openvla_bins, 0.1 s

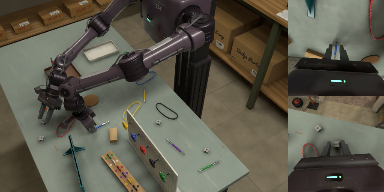R -470 106 1501, -38 90 22, -79 -44 43, 34. L -237 145 1470, 23 55 81, -58 -59 56, 23. Base. Camera 1191, -1 -68 -73

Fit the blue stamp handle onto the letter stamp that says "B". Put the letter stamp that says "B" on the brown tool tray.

128 130 129 128 128 128 80 128 130 130 128 128 128 54 128 128 128
